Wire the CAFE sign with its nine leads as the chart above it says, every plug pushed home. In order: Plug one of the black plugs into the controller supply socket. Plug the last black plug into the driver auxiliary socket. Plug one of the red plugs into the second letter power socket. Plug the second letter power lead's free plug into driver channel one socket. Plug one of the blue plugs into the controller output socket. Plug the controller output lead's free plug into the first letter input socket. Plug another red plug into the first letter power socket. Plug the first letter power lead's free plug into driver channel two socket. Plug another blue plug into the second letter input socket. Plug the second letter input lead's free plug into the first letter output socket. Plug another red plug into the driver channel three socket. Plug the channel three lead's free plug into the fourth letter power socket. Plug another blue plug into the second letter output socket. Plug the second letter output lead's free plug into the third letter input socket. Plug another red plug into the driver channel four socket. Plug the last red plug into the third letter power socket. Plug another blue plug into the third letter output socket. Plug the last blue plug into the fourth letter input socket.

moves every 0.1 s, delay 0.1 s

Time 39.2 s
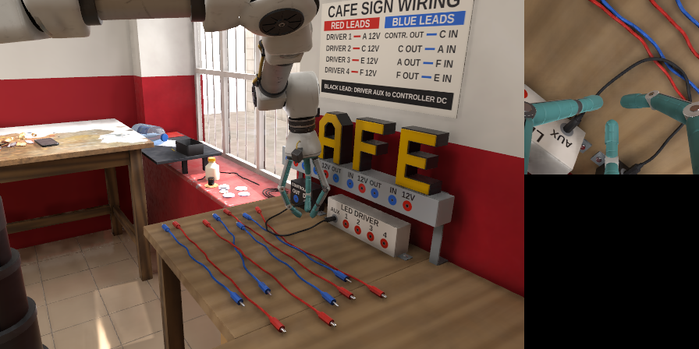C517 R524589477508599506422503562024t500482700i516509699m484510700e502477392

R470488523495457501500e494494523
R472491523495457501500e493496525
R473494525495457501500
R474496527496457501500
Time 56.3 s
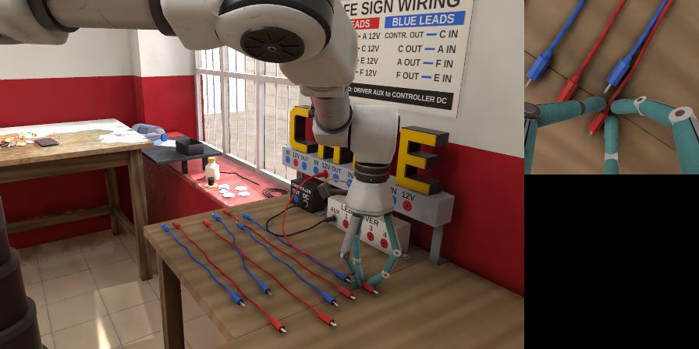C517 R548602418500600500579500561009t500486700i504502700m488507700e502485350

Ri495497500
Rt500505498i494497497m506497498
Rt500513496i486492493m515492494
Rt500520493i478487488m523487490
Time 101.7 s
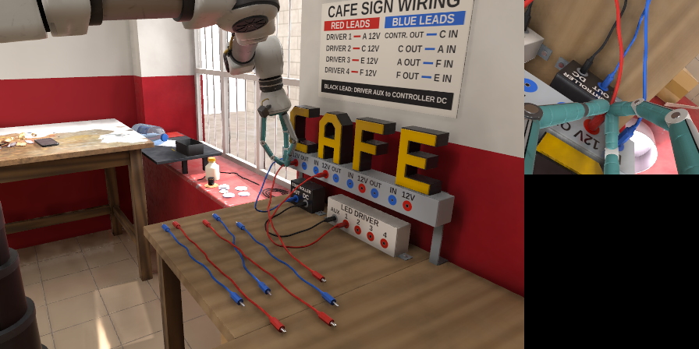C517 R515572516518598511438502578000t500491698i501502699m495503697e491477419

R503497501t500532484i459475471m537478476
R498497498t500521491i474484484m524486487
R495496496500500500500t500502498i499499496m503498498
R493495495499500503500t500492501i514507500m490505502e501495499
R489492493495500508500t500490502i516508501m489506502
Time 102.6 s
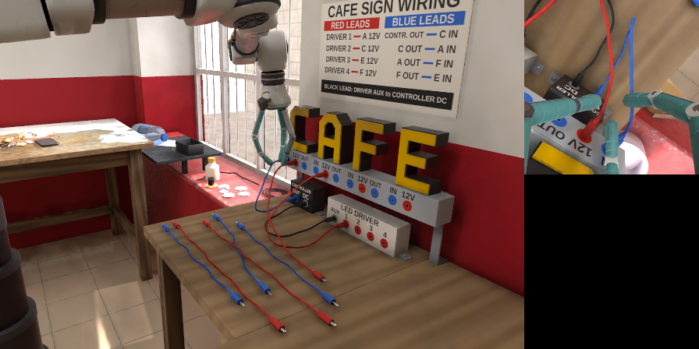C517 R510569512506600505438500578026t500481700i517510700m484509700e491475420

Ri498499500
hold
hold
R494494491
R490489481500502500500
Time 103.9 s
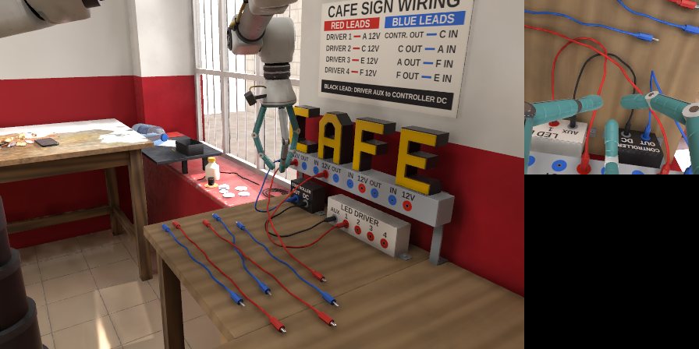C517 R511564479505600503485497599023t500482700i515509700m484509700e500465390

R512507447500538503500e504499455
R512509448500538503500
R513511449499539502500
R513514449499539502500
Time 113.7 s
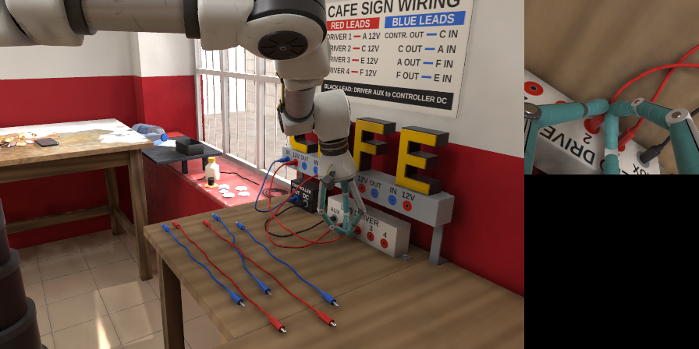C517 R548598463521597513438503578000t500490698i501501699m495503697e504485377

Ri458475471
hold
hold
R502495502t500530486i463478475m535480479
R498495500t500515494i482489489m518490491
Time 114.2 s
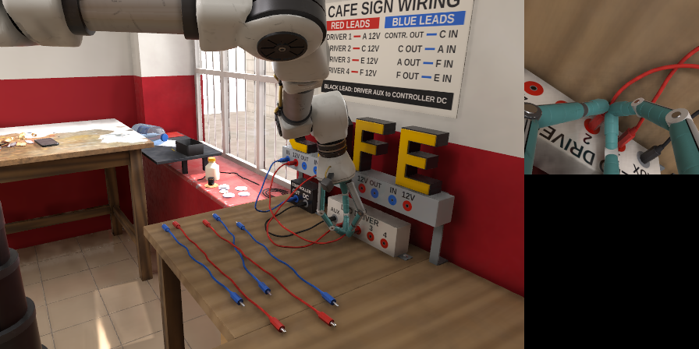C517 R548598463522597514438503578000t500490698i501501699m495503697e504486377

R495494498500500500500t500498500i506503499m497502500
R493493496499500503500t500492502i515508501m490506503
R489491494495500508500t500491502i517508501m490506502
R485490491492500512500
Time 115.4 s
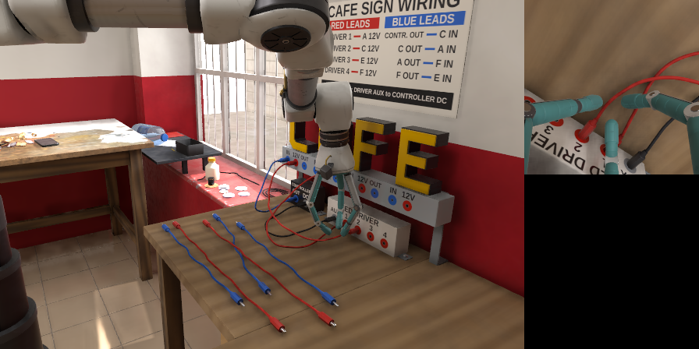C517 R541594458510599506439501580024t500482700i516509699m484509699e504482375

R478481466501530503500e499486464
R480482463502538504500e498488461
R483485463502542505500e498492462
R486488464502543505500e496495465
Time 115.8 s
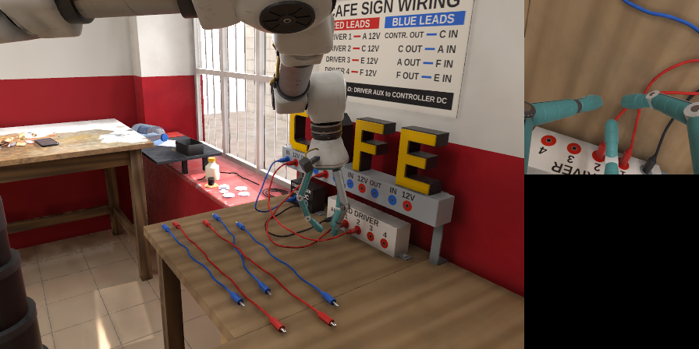C517 R535588447508600505473497596024t500482700i516509699m484509699e504477363

R488490465501544505500e495496469
R489492466500544505500
R490494466500544504500
R491495465500544504500
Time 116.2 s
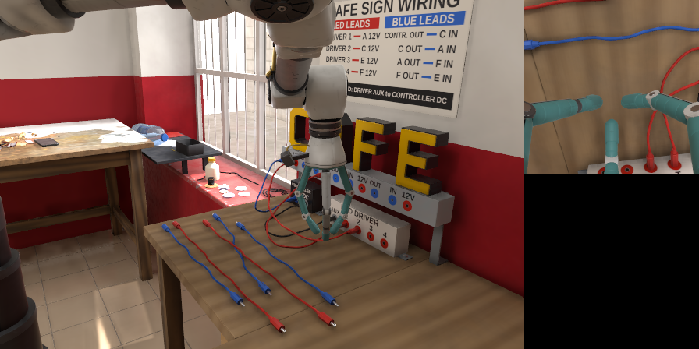C517 R531586435505600503522496597024t500482700i516509699m484509699e502476353

R491497464500544504500
R491500462500543504500
R492504461499542503500
R493510462499538503500
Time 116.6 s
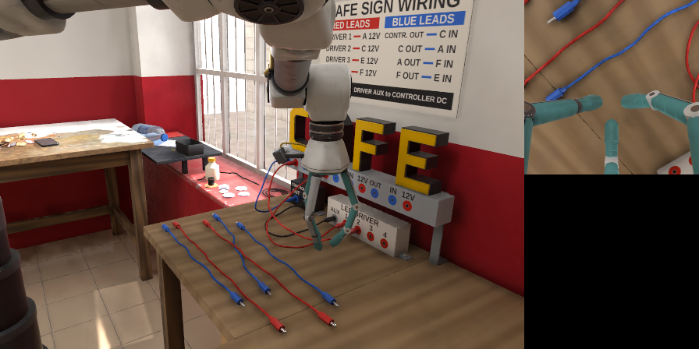C517 R529586423502600502566497575024t500482700i516509699m484509699e499477341

R493516466499533502500
R495520474499523501500
R496521482499513501500
R497517490
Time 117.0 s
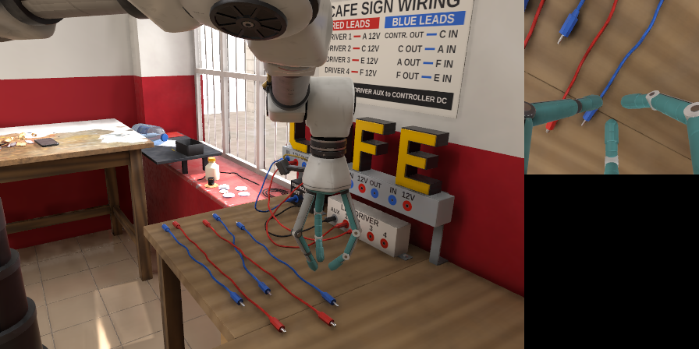C517 R527592413500600500586500551024t500482700i516509699m484509699e497481335

R498512496500502500500
hold
R498502500
hold
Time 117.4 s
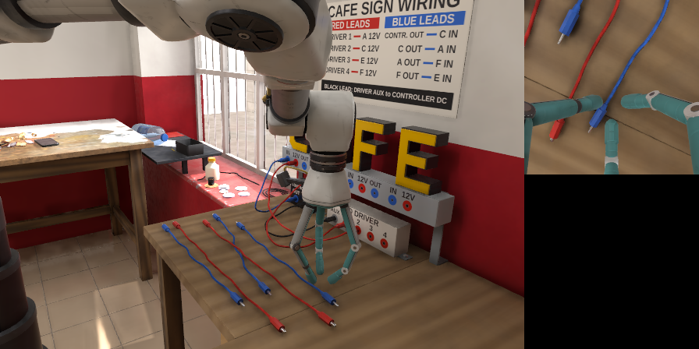C517 R527595412500600500587500550024t500482700i516509699m484509699e497482334

hold
R501506497500501500500
R503512493500502500500
R503516493
R502514496
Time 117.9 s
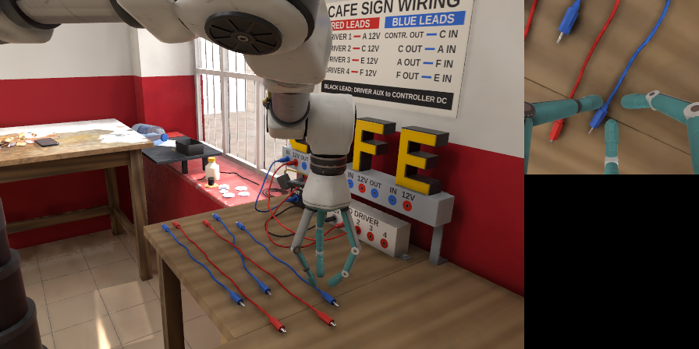C517 R528598410500600500587500548024t500482700i516509699m484509699e497484334

R499511499
R499507500
hold
R499501500
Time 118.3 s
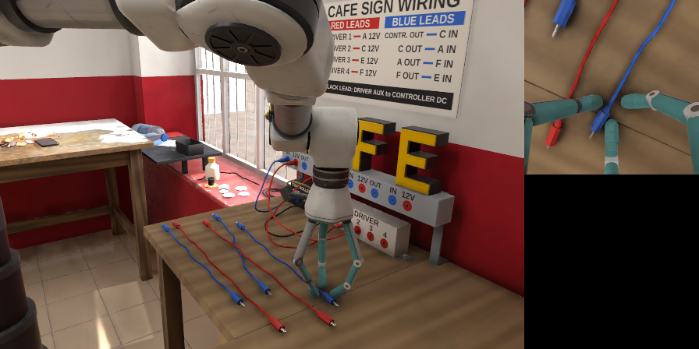C517 R528602410500600500588500548024t500482700i516509699m485509699e497485335

hold
hold
Rt500505500i497498500m504498500
hold
Rt500505500i496498500m504498500
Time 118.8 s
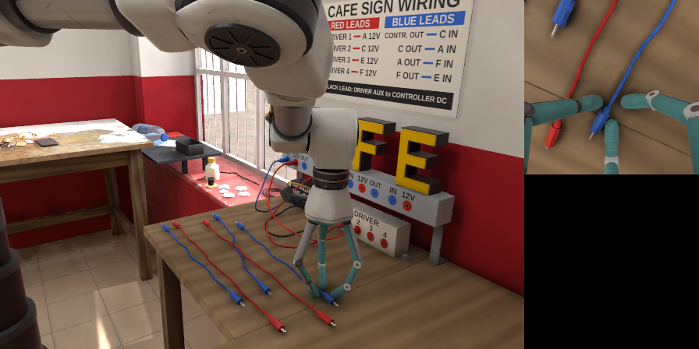C517 R528602410500600500588500548020t500484699i515508699m486508699e497485335

Rt500505500i496498500m504498500
Rt500505500m504498500
Rt500501500i497498500m500499500
Ri497498501
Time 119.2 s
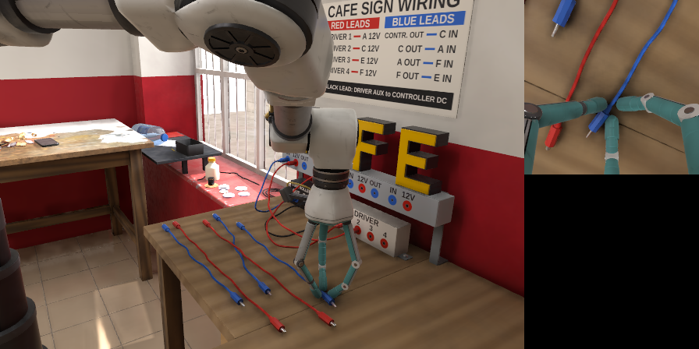C517 R528602410500600500588500548012t500488700i510506699m489507700e497485335

Ri497498501
Ri496498500
Ri495497500
Ri495497500
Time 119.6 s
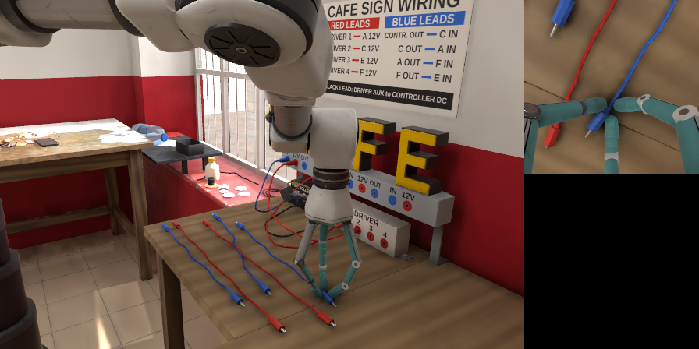C517 R528602410500600500588500548011t500487700i508504700m488506700e497485335

Ri495497500
Ri495497500
Ri494497500
hold
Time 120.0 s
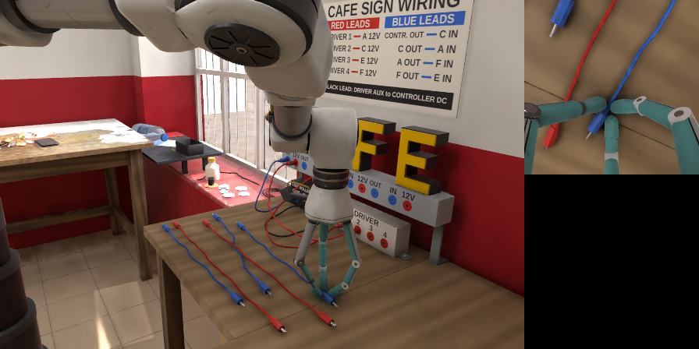C517 R528602410500600500588500548008t500487700i504502700m488506700e497485335

Rt500508497i491495495m509495496
Rt500516494i483490490m518490492
Rt500521492i476486486m524486489
Ri477486487m520488491
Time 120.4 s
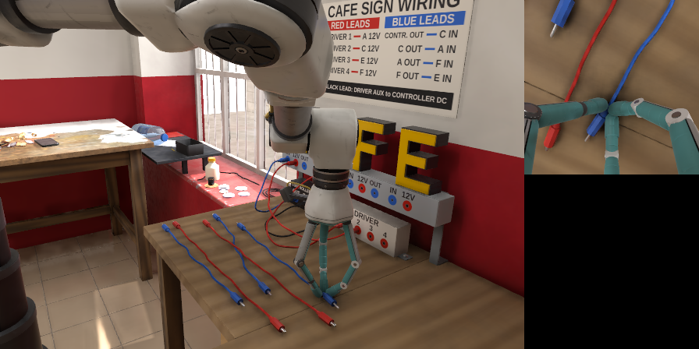C517 R528602410500600500588500548000t500490698i501502699m494504697e497485335

hold
hold
R498493500
R497485503
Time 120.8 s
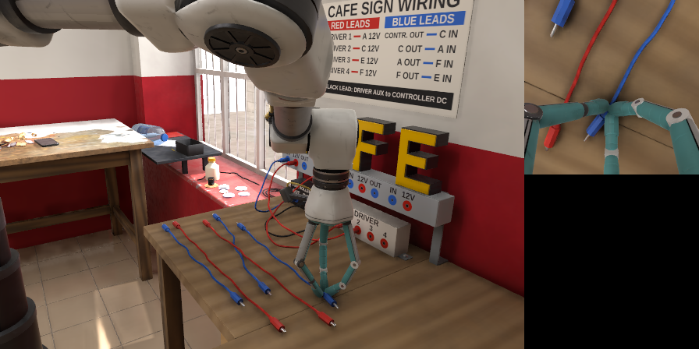C517 R528602410500600500588500548000t500490698i501502699m494503697e497485335

R495466515t500515495i480488490m516491494
R492450528500499500500t500512496i484490492m512493495
R488445542500491500500
R486450548499482500500
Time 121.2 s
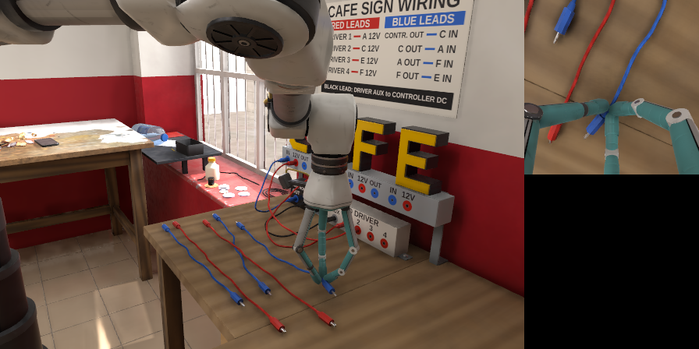C517 R527591415500600501587500549000t500490699i501502699m494504697e498481337

R486461549499471499500e510482533
R487469547500464499500e509484533
R488476544500460499500e508487533
R489480541500458499500e506489530
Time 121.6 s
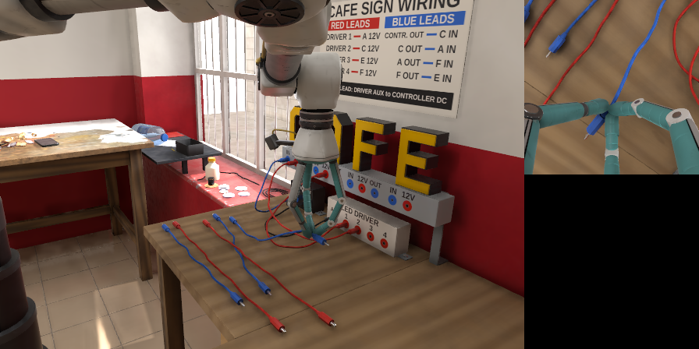C517 R523580429501600500572499570000t500490699i501502699m494504697e500476345

R490483540500458499500
R491485538500457499500
R491485538500457499500
R491486538500457498500e503494529
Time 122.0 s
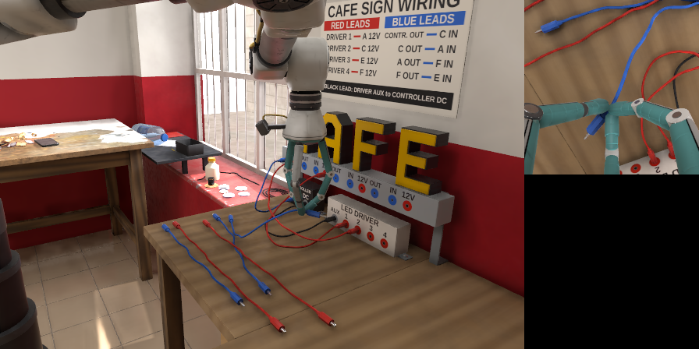C517 R521574442502600501531499595000t500490699i501502699m494504697e502473356

R491488540500457498500
R491489542500458498500
R491490545500458498500
R492490548500459498500e500499541
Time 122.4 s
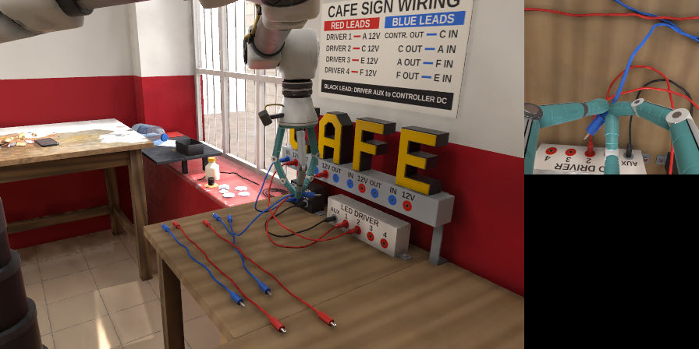C517 R518570455503600502483499598000t500490699i501502699m494504697e503471367

R493491556499464498500e497498550
R493492562499471498500
R496497564500481498500
R500501559
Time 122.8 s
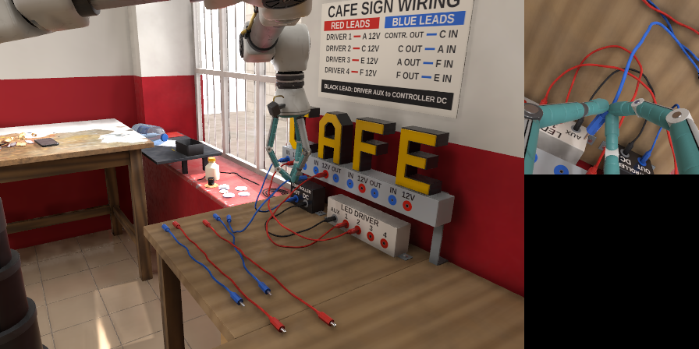C517 R516567475504600502441501581000t500490699i501502699m494504697e502471388

R505505546
R507507533
R508507520
R506505511
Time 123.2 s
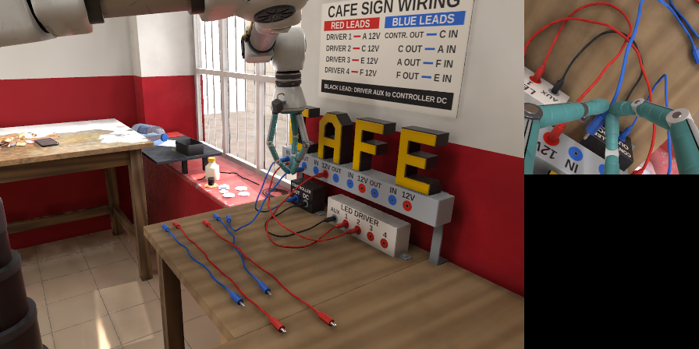C517 R518569491504600502437501577000t500490699i501502699m494504697e499475401

hold
hold
hold
hold
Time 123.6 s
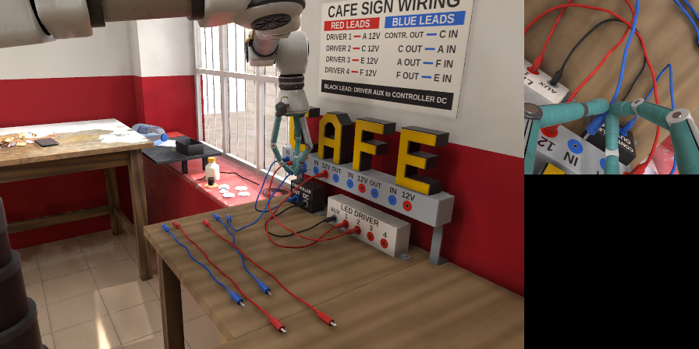C517 R519570493505600503437501577000t500490699i501502699m494504697e499476402

R504498502500501500500
R508498504500502501500
R509500505
R508503506
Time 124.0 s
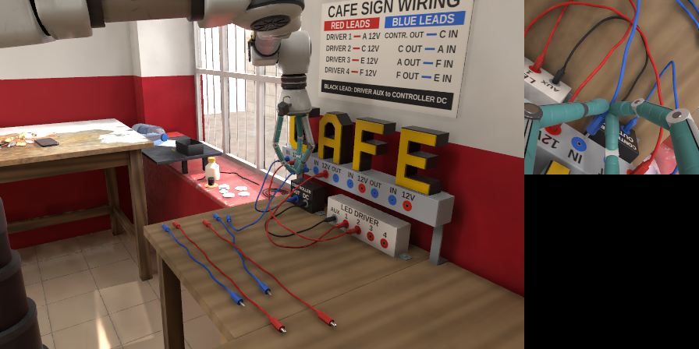C517 R522570493504600503438500578000t500490699i501502699m494504697e499477403

R505504506
R504503506500500499500
R503502504500500498500
R502500503501500497500
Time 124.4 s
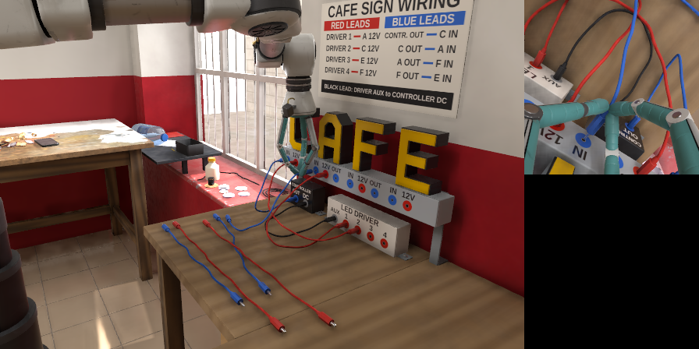C517 R524572495504600503438500579000t500490699i501502699m494504697e498478406

R502498502502500496500
R502497502502500496500
R502497501502500497500
Rt500514495i481488491m515491494
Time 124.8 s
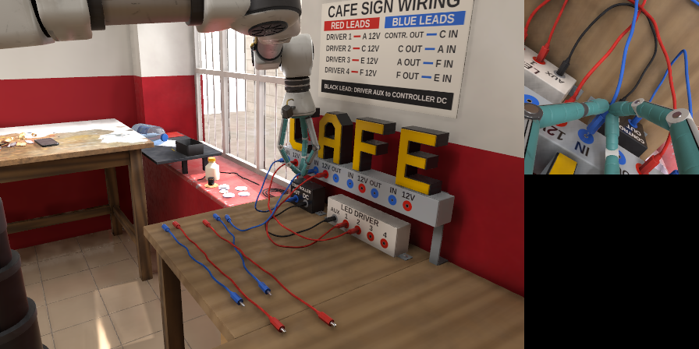C517 R524572496508600504438501579000t500490699i501502699m494504697e498478405

Rt500516494i479487489m517490492
Rt500518493i477486487m519488491
hold
hold
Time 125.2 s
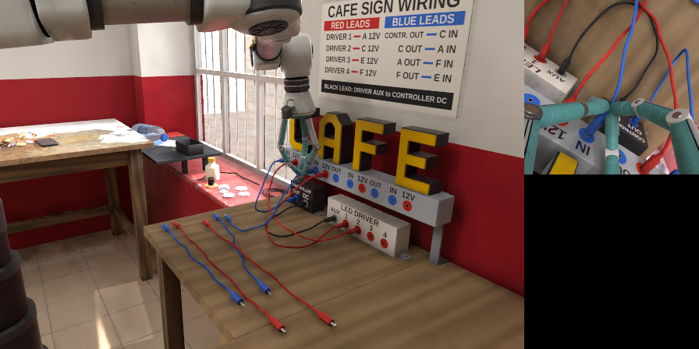C517 R524572496508600505438501578000t500490698i501502699m494504697e498478404

R502498502501500498500t500527488i466479479m530482483
R503498503502500497500t500534483i459475471m537478476
R504498504503500495500i458475471m538478476
R505498504503500495500
R505497504503500495500i458475471
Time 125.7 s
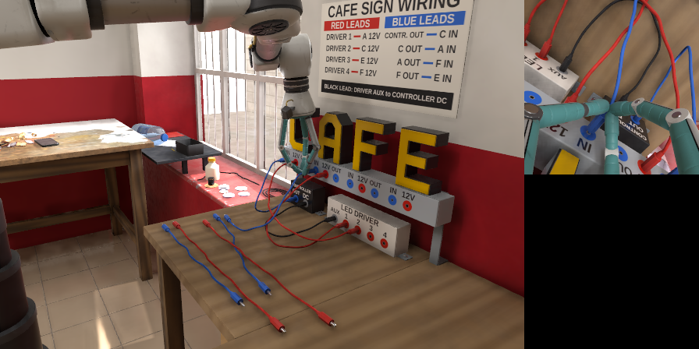C517 R525572496511599507438502578000t500491698i501502699m496503696e499478403

R507497505503500495500
R509497505503500495500
R510498505503500494500
R511497505503501495500
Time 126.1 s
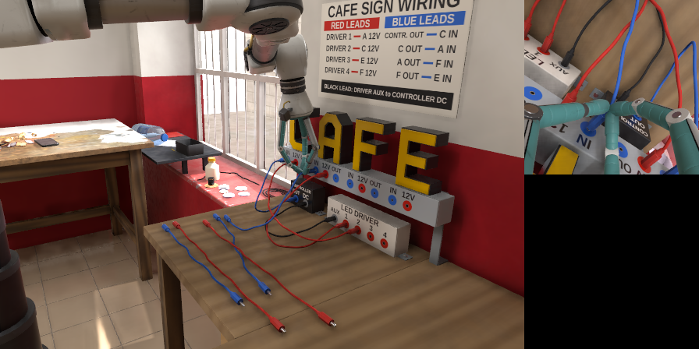C517 R525572497515598509438502578000t500491698i502502699m496503696e499478403

hold
hold
hold
hold
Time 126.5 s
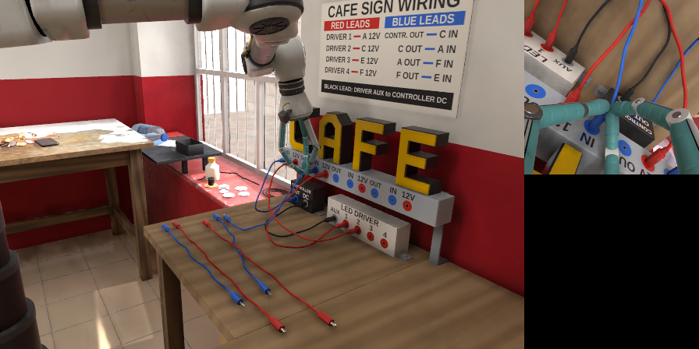C517 R527572497518598511438503579000t500491698i502502699m496503696e499478402

R502497501501500499500t500530486i462477475m533481481e501497498
R498496499t500515493i481488488m516490492e501495494
R495496497500500501500t500498500i505502499m496502501e501494495
R493494496498500503500t500491502i514507501m489506503e500497498
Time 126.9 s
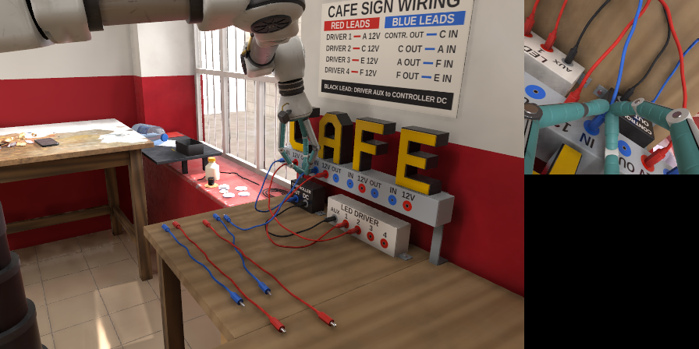C517 R526571497518598511438502579000t500490698i502502698m494504697e499477401

R488492494495500508500t500490502i516508501m488507503e498497505
R485490492492500512500i512506501m492504502
R487491494493500511500t500499500i503502500m498501500
hold
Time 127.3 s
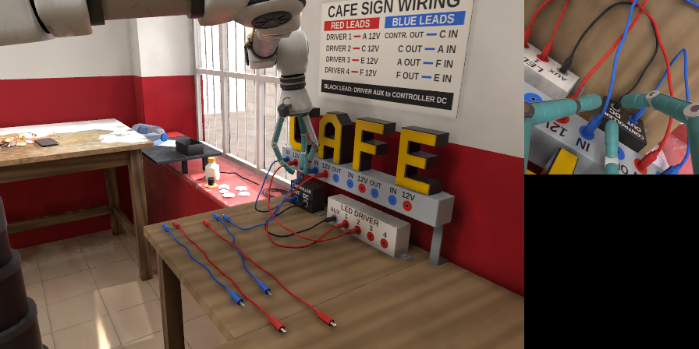C517 R522569494508600505438501579026t500480700i517510699m484509699e499475403

Rm501500500
hold
hold
hold
R490494496500498500500
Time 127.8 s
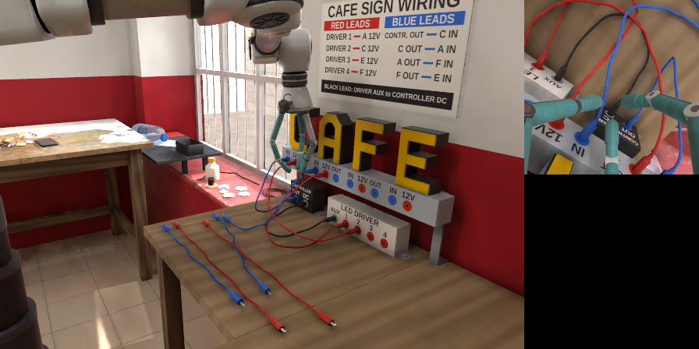C517 R521569494505600503438501578024t500481700i516509699m484509699e498476403

R480491491500494500500
R465490487499485500500
R454494485498474500500e504493484
R449501488497466500500e502494490
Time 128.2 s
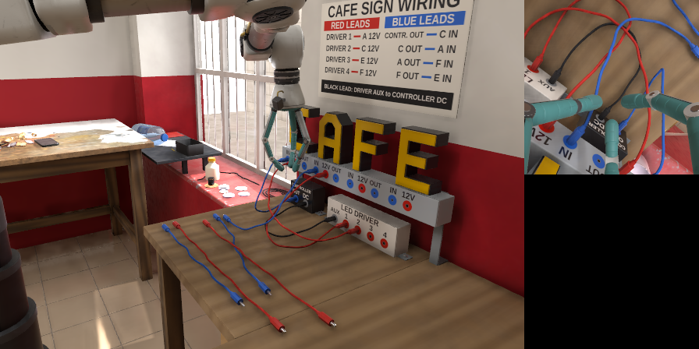C517 R513567490505600503428501569024t500481700i516509699m484509699e500473399

R450507490497462500500
R454512493497460501500
R457516494497460501500
R460521495498459501500
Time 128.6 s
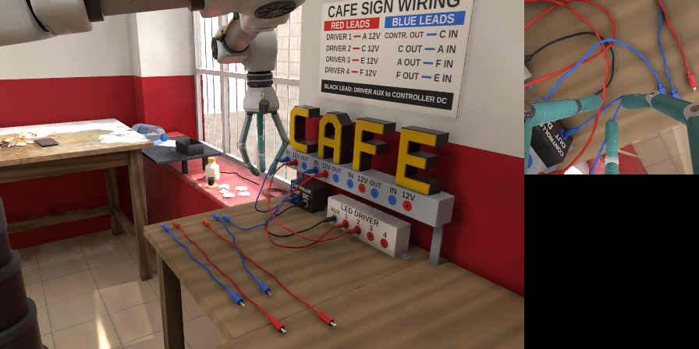C517 R497570487504600502405503531024t500481700i516509699m484509699e500473397

R462525496498460501500e500514506
R464529497498460501500e499513508
R466534498498461502500
R471538498499465502500
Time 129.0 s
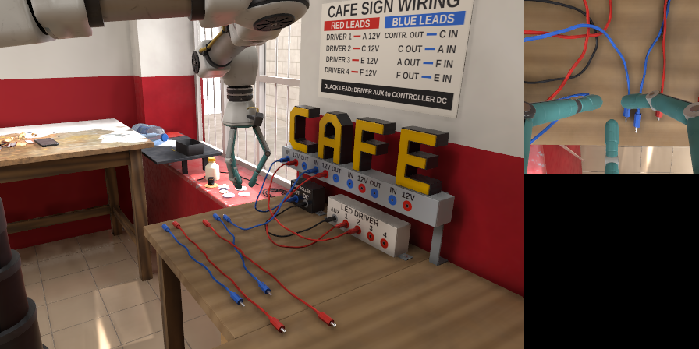C517 R485579486502600501401502486024t500481700i516509699m484509699e500478400

R477539499499471501500
R484535499500481501500
R490530500500489500500
R495521500500496500500
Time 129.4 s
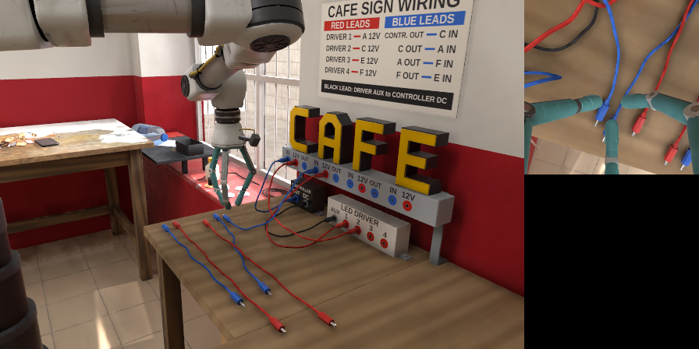C517 R479592486500600500408500460024t500481700i516509699m484509699e499485403

R498514500
hold
R499502500
hold
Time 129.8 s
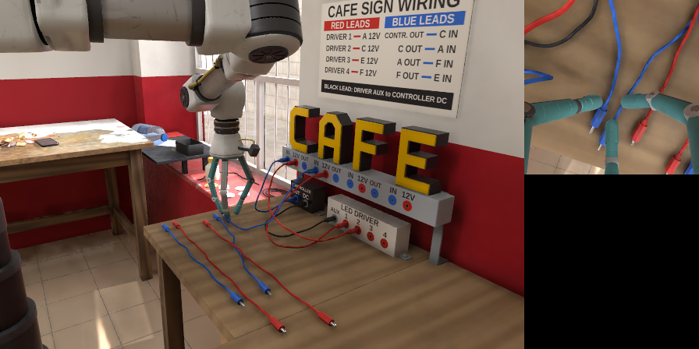C517 R479595486500600500409500459024t500481700i516509699m484509699e499487403

hold
R503505496500497500500
R506511493500495501500
R506515493e502506493
R503514496
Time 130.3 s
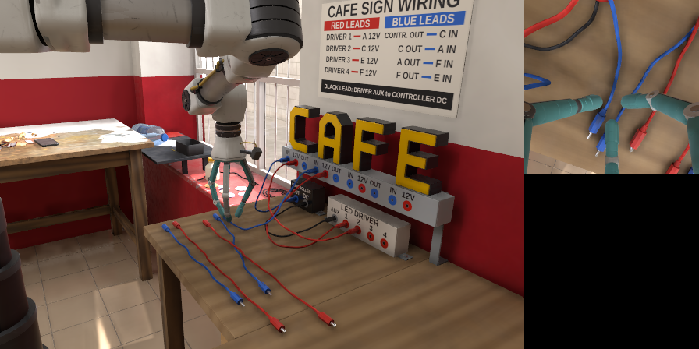C517 R480598484500600500410500456024t500481700i516509699m484509699e499488402

R501510499
R499507500
R499504500
R498502500
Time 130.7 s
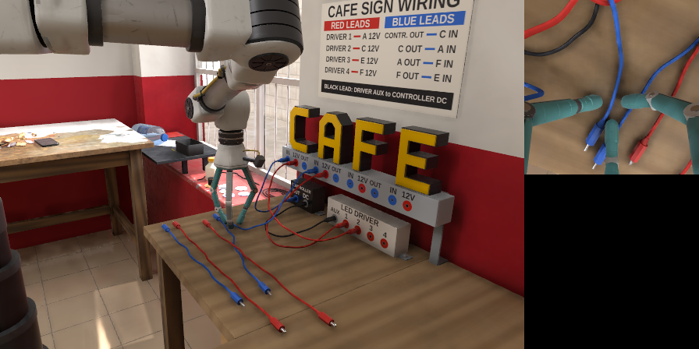C517 R481602484499600500411499455024t500481700i516509699m484509699e499490402

R497500501
R495500503
R493500505
R492500508
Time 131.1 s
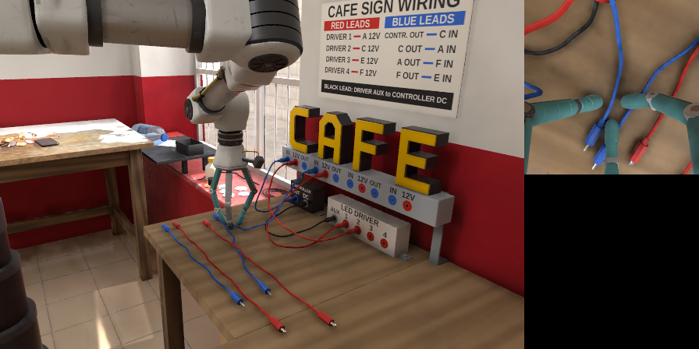C517 R480602484500600500411500455024t500482699i516509699m485509699e499491403

R492500510
R492500511
hold
hold
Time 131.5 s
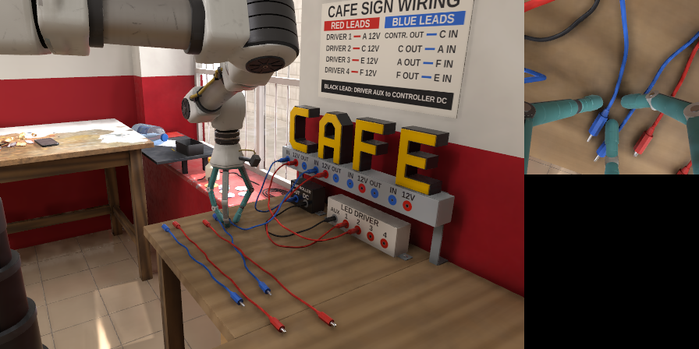C517 R478602487500600500411500455023t500482699i516509699m485509699e498491406

Rm499500500
R498500501i499499500
hold
hold
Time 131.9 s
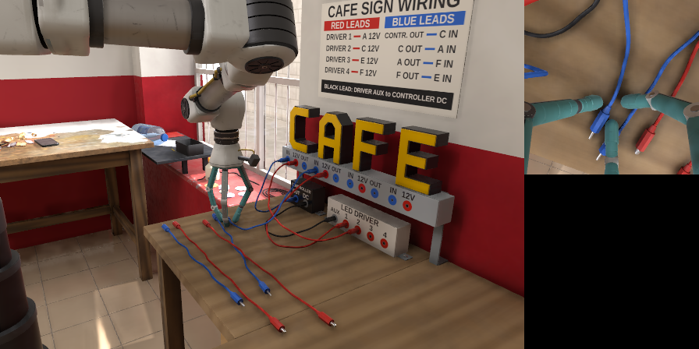C517 R478602488500600500411500455023t500482699i516509699m484509699e498491406

Rt500504500i497499500m503498500
Rt500505500i496498500m504498500
Rm504498500
Rt500505500i496498500m504498500
Rt500505500i496498500m504497500
